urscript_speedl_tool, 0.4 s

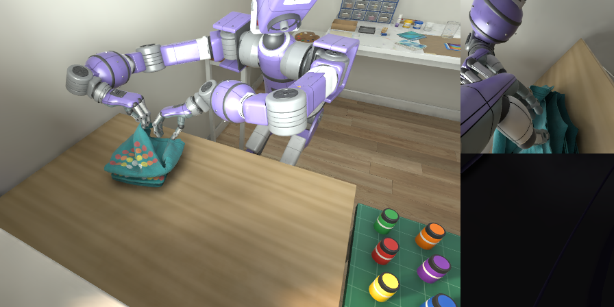R -282 494 702, 37 93 -6, 92 -37 -15, 0, tips 15 34 124, 21 48 125, 5 49 127, -13 48 122. L -224 556 709, -36 90 -25, 93 33 -16, 26, tips 15 -26 124, 21 -67 125, 4 -67 125, -12 -67 122. Base. Camera 1404, 0 67 74, 100 1 0

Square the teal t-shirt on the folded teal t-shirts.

speedl(in_tool([0.000, 0.000, 0.000, 0.00, 0.00, 0.00]), a=5) # right
rq_move(255) # right
set_thumb([0.000, 0.000, 0.000]) # right
set_index([0.000, 0.000, 0.000]) # right
set_middle([0.000, 0.000, 0.000]) # right
set_ring([0.000, 0.000, 0.000]) # right
speedl(in_tool([0.009, 0.000, -0.039, -0.02, 0.04, 0.01]), a=5) # left
rq_move(186) # left
set_thumb([0.000, 0.000, 0.000]) # left
set_index([0.000, 0.000, 0.000]) # left
set_middle([0.000, 0.000, 0.000]) # left
set_ring([0.000, 0.000, 0.000]) # left
set_base([0.000, 0.000, 0.000])
